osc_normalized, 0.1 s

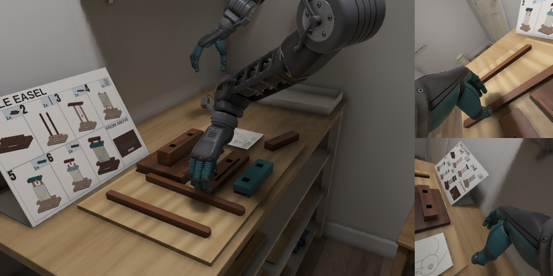R 362 -169 235, 0 0 -100, 82 57 0, 72, tips 15 3 125, 21 91 126, 4 91 125, -12 91 122. L 143 247 74, -1 0 -100, -6 -100 0, 34, tips 15 -23 124, 21 -72 125, 4 -71 125, -12 -72 122. Base. Camera -228 899 531, 44 -79 -42, -87 -49 1

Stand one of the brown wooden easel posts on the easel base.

[0.000, 0.000, 0.000, 0.000, 0.000, 0.000, -0.51, 0.000, 0.000, 0.000, 0.000, 0.000, 0.000, 0.000, 0.000, 0.000, 0.000, 0.000, 0.000, -0.001, 0.000, -0.025, 0.000, 0.000, 0.000, 0.30, 0.000, 0.000, 0.000, 0.000, 0.000, 0.000, 0.000, 0.000, 0.000, 0.000, 0.000, 0.000, 0.000, 0.000, 0.000]
